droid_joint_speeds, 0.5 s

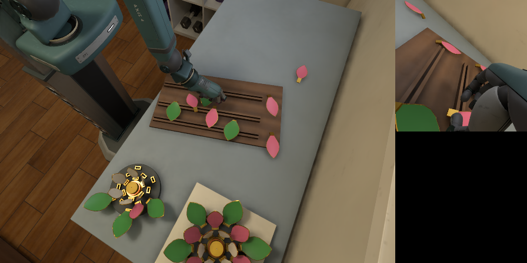R joints -10 45 126 -33 7, 540 102 59, 7 9 -99, 99 7 8, 12, tips 17 28 106, 17 66 108, 6 43 74. Torso joints 686. Base. Camera 701 -266 710, -21 32 -92, 89 46 -4

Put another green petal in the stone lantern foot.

[-0.30, 0.03, 0.07, -0.04, 0.16, 0.87, 0.000, 0.000, 0.000, 0.000, 0.000, 0.000, 0.000, 0.000, 0.000, 0.000, 0.000, 0.000, 0.000]
